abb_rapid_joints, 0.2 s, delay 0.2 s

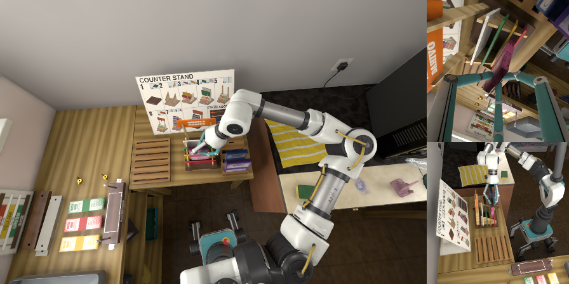R joints 130 47 -96 109 -63 71 71, 532 -11 201, 9 44 -89, -99 17 -1, 15, tips 0 -16 199, 10 8 199, -10 7 199. Torso joints 149. Camera 286 -20 892, 36 -8 -93, -23 -97 0
MoveAbsJ [130.4,47.0,-95.6,108.6,-63.0,70.7,70.5], vmax, fine, tool0;
g_MoveTo 14.5;
Set_thumb [0.0,-16.4,199.5];
Set_index [9.6,7.6,198.7];
Set_middle [-9.9,7.5,199.0];
Set_torso [148.7];

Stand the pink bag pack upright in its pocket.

MoveAbsJ [128.0,47.9,-96.7,111.2,-65.9,67.9,71.4], vmax, fine, tool0;
g_MoveTo 0.2;
Set_thumb [0.0,-9.7,197.6];
Set_index [5.2,3.5,196.8];
Set_middle [-5.4,3.1,197.2];
